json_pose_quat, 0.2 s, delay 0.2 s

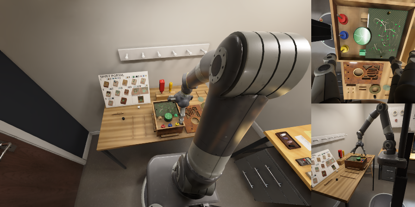R 464 -51 179, 3 9 -100, 100 6 3, 152, tips 0 -92 177, 30 125 157, 0 90 178, -30 123 159. Base. Head -5 50. Camera 16 150 823, 63 -6 -77, -9 -100 0
{"arm": {"position": [0.464, -0.051, 0.179], "rotation": [0.022, -0.685, -0.727, -0.044], "gripper": 0.152, "thumb": [0.000, -0.092, 0.177], "index": [0.030, 0.125, 0.157], "middle": [0.000, 0.090, 0.178], "ring": [-0.030, 0.123, 0.159]}, "base": [0.000, 0.000, 0.000], "head": [-0.093, 0.881]}

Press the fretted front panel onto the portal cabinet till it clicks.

{"arm": {"position": [0.469, -0.069, 0.180], "rotation": [0.013, -0.740, -0.671, -0.042], "gripper": 0.133, "thumb": [0.000, -0.078, 0.176], "middle": [0.000, 0.074, 0.178], "ring": [-0.030, 0.125, 0.157]}, "head": [-0.094, 0.881]}
